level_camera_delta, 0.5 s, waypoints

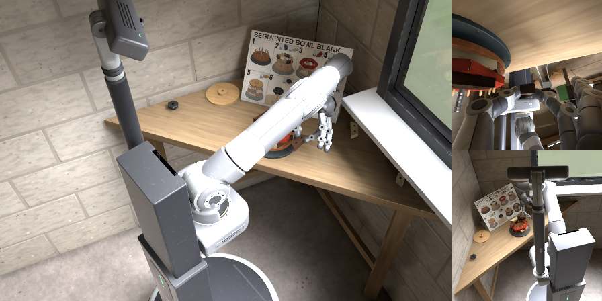R 216 1245 1166, -48 64 -60, 72 -11 -69, 20, tips 0 -23 175, 30 95 177, 0 20 177, -30 94 176. Base. Camera 1355, -4 75 66, 100 6 0

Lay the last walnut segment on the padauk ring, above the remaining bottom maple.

R446486508501569503485t500524489i500500500m500463481r500500500 B500500500
